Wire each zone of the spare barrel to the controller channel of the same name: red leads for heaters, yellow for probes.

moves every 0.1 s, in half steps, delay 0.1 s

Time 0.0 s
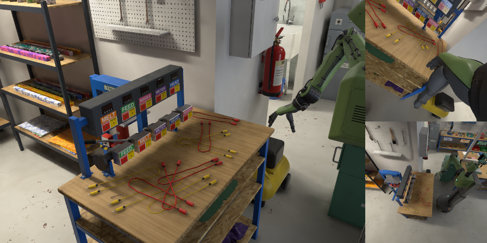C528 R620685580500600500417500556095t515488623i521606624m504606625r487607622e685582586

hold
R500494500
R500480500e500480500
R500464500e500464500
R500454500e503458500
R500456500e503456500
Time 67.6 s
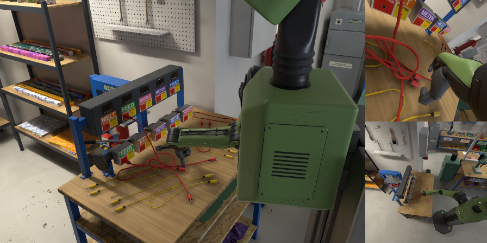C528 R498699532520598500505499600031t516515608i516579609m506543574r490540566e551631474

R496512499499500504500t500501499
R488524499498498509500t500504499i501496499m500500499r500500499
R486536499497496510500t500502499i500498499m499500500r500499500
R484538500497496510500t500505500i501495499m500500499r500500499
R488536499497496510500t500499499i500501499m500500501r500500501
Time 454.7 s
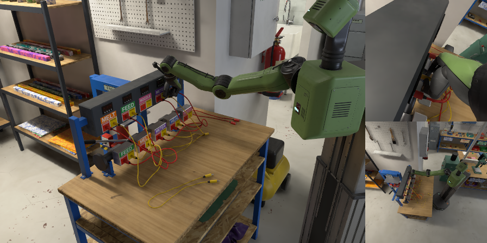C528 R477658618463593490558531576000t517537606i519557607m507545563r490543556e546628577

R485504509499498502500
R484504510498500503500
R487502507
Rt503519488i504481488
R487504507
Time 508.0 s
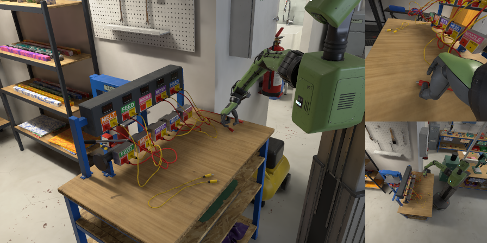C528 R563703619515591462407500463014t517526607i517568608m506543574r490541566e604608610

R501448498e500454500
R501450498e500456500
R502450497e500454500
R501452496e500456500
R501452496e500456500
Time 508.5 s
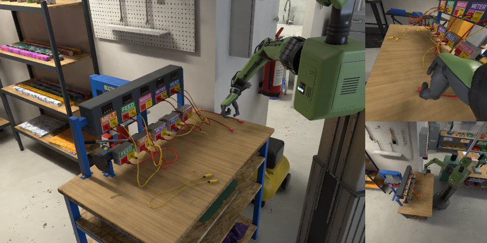C528 R563690619516591462407500463014t517526607i517568608m506543574r490541566e604595610

R501458498e503458500
R501470498e506466499
hold
hold
hold
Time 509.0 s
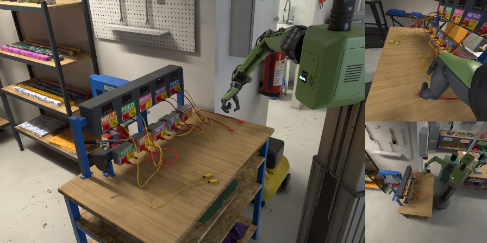C528 R563683619515592463407500464014t517526607i517568608m506543574r490541566e604585610

hold
hold
hold
hold
hold
hold
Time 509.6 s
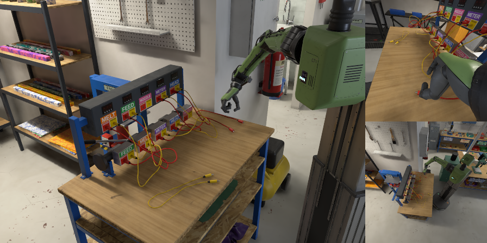C528 R563683619515592463407500464014t517526607i517568608m506543574r490541566e604586610

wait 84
R500508500e500508500
R500522500e500522500
R500538500e500538500
R500550500e503546500
R500560500e506550499
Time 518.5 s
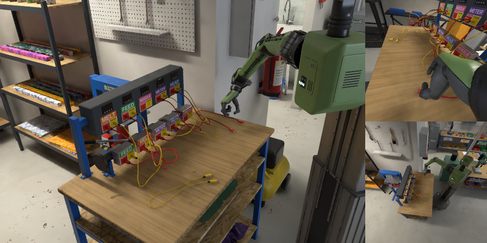C528 R563689619515592463407500464014t517526607i517568608m506543574r490541566e604590610

R500556500e506550499
R499550502e503546500
R498548503e500546500
R498546503e500546500
R499546502e500546500
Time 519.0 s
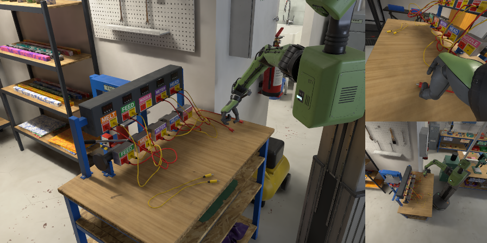C528 R564702618514592464407500464014t517526607i517568608m506543574r490541566e605603610

R499538502e497544500
R500526500e497532500
hold
hold
hold
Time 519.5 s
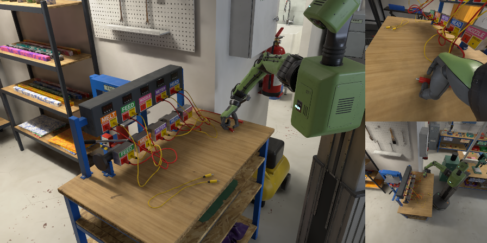C528 R563709619515591463407500464014t517526607i517568608m506543574r490541566e604612610

hold
R500500500
hold
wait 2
R500506500502502501500
R500512503505502504500
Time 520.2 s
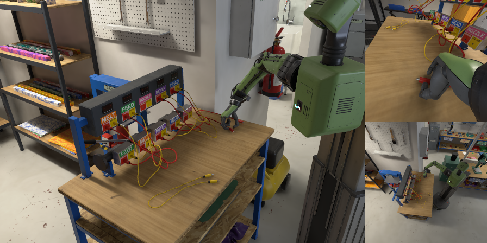C528 R563709619515592463407500464014t517526607i517568608m506543574r490541566e604612610

R500514503506502502500
R500512503506502502500
hold
R500504500
hold
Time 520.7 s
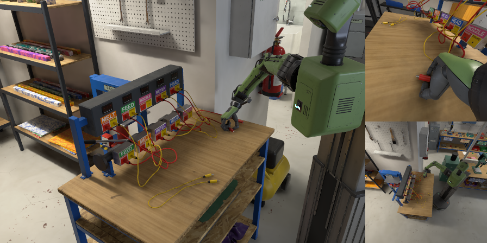C528 R563712620512593466406500466014t517526607i517568608m506543574r490541566e606613610

hold
Rt500504500i500495500
Rt500505500
Ri501495500
Ri501494500
Rt500502500
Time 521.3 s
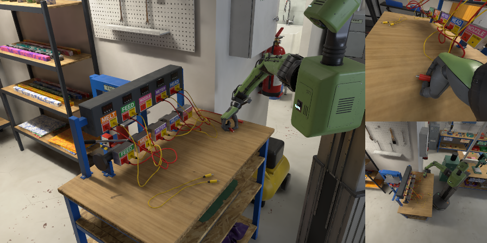C528 R563712619512593466406500466007t517530607i518563608m506543574r490541566e606613610

Ri500494500
Ri500499499
Rt501505497i501494496m500500499r500500499
Rt502511494i503489493m500500497r500500497
Rt502516491i503485491
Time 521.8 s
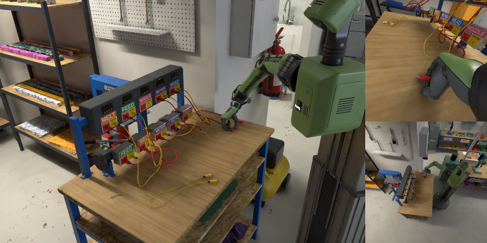C528 R563712619512593466406500466003t517532606i518559607m506543573r490541565e606613610

Rm500500497r500500497
Rt501516492i501484492m500500497r500500497
Rt502516492m500500497
Rm500500497r500500497
Rt502516491i502484490m500500497
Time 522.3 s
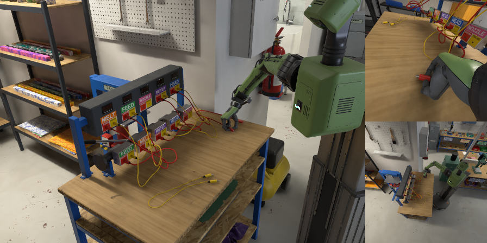C528 R563712619512593466406500466002t517533606i519557608m506543568r490541561e606613610

R500498500m500500497r500501497
R500492500e500492500
R500478500m500501497r500501498e500478500
R500460500e500464500
R500448497e497454500
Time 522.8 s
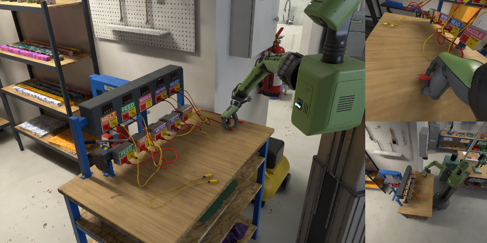C528 R563709620512593466406500465002t517533606i519557608m506544564r490542557e606611610

R501442496m500501499r500501499e497452500
R502446497e497452500
R501450498e500454500
R501450498e500456500
R500450497e500456500
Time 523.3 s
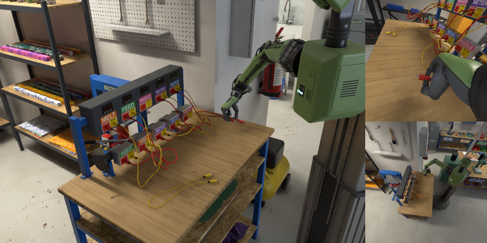C528 R563695620513593465406500465003t517533606i519557608m506545563r490543556e605598610

R500452497e500456500
R501460496e503458500
R502472497e506468499
R501488498
hold
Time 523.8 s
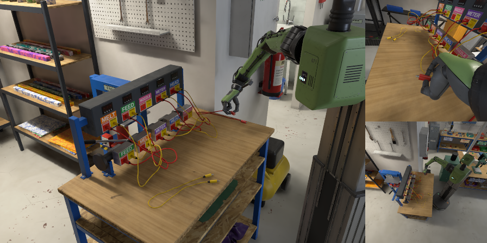C528 R564686619512593466406500465003t517533606i519557608m506545563r490543556e606587610

hold
hold
hold
hold
R473506515510512500500t503518489i503482488
R447514532517526501500t504521487i504480486
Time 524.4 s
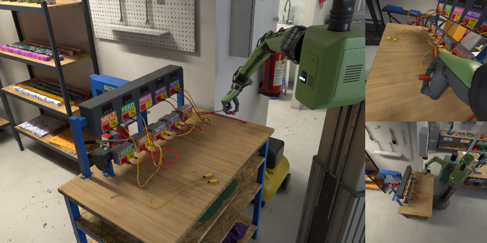C528 R563686619512593466406500465003t517533606i519557608m506545563r490543556e606587610

R427516545522536502500
R421514550524542501500
R422510551525544504500
R431506550522546507500
R440504544519548508500
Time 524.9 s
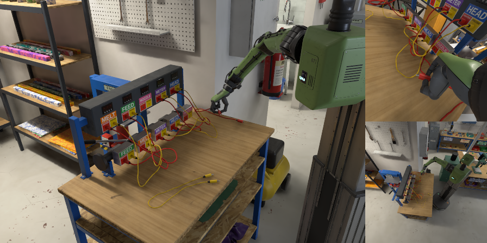C528 R547689630504598480400503493002t519534606i518557608m506545563r490543556e602588610

R445504541515548510500
R454504536514548511500
R464506530511548511500
R470508522509548512500
R478508516506550512500
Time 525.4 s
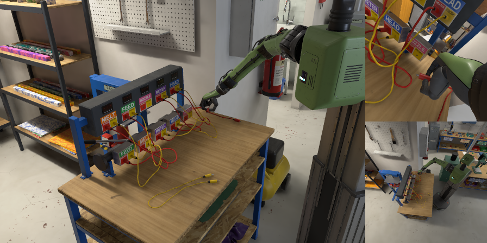C528 R533690641492600495407494535002t519534606i518557608m506545563r490543556e602592609

R484510510503550512500
R487512507503548512500
R489512504503548512500
R492510501501548511500
R494506501500548513500
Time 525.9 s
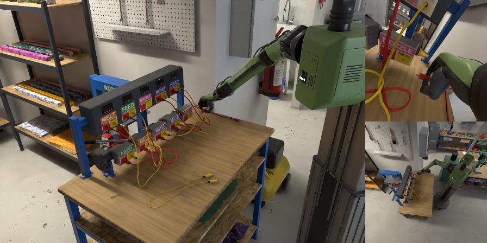C528 R527693645480598506436482575002t519534606i518557608m506545563r490543556e604601605

R494504501500548513500
R494502501500550513500
R496502499500548513500
R497498498500546510500
R500496497500546510500t501521487
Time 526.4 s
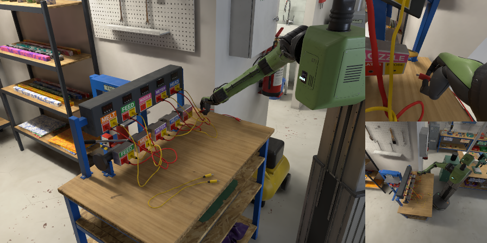C528 R525694645474595516477478595002t519534606i518557608m506545563r490543556e603611600

R499496494500546510500
R501496493501544508500
R500494490499540507500
R501496488499536507500
R501496488501532506500
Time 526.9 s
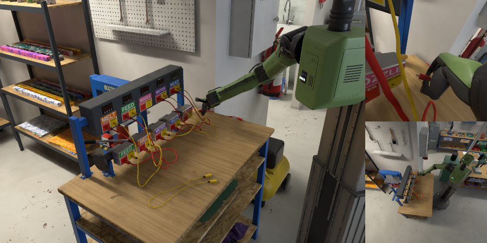C528 R525693644474593526518478596002t518534606i518557608m506545563r490543556e597619594

R501496488499528504500
R500496490499526504500
R499498489499524504500
R497498488498522503500
R497496488498522503500
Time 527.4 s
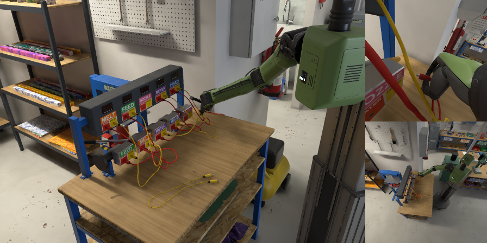C528 R525693641477592532543480588002t518534606i518558608m506545563r490543556e592623590

R495498486498522503500
R495500486498520503500
R497498490499512502500
R500498497
hold
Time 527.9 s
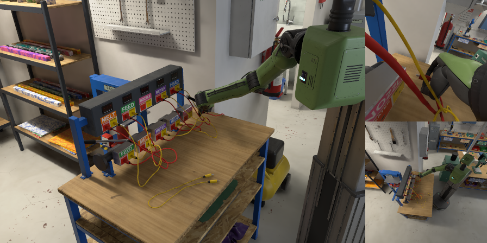C528 R524692638480592534558483580002t518534606i518558608m506545563r490543556e586626586

hold
hold
hold
hold
hold
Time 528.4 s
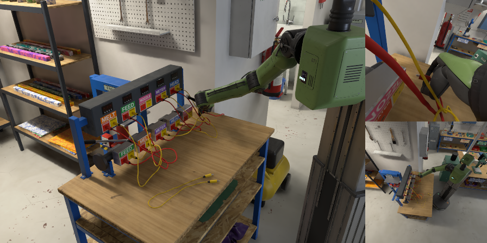C528 R525692639481592534558483580002t518534606i518557608m506545563r490543556e586626586

hold
hold
hold
hold
hold
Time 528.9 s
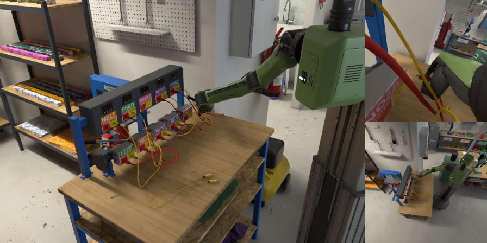C528 R525692639481592534558483580002t518534606i518557608m506545563r490543556e586626586

Rt502520487i505479485
hold
hold
hold
hold
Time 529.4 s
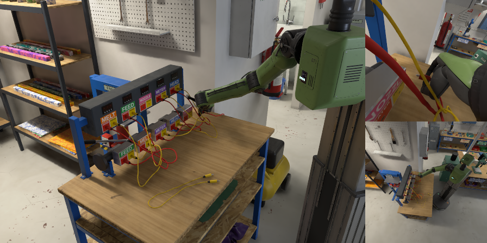C528 R525692639481592534558483580002t518534606i518557608m506545563r490543556e586626586

hold
hold
hold
hold
hold
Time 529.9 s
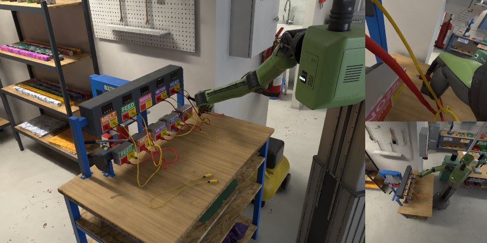C528 R525692639481592534558483580002t518534606i518557608m506545563r490543556e586626586

hold
hold
hold
hold
hold
